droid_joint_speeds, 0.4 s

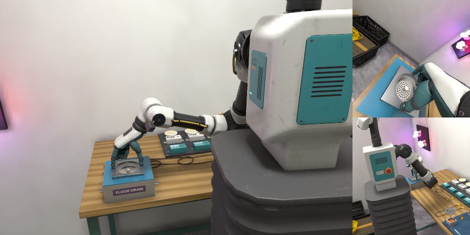R joints -7 31 120 28 -71 8, 413 -316 915, 2 2 -100, 99 14 2, 58, tips 14 -3 124, 15 96 126, 6 44 75, -10 40 66, -21 39 60. Torso joints 426. Base. Camera 260 518 1384, -4 -94 -34, -100 5 -4

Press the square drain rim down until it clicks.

[0.00, -0.02, -0.03, -0.01, 0.03, -0.02, 0.35, -0.001, -0.004, -0.001, -0.001, 0.003, 0.001, 0.000, 0.000, 0.000, 0.000, 0.000, 0.000, 0.000, 0.000, 0.000, -0.001, 0.000, 0.000, 0.000]
